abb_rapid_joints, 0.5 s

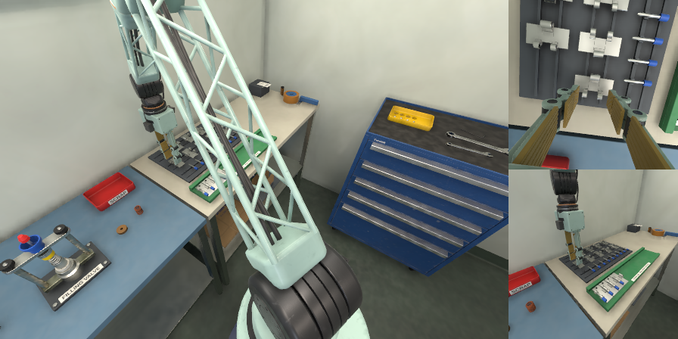R joints 19 44 100 0 37 -110, 783 -257 68, 0 0 -100, -100 -2 0, 55. Torso joints 153. Camera 27 143 726, 42 -58 -70, -81 -58 0
MoveAbsJ [18.8,43.8,99.9,-0.2,36.5,-109.7], vmax, fine, tool0;
g_MoveTo 55.4;
Set_torso [153.0];

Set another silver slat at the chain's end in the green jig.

MoveAbsJ [18.8,45.2,100.1,0.0,34.8,-109.7], vmax, fine, tool0;
g_MoveTo 15.3;
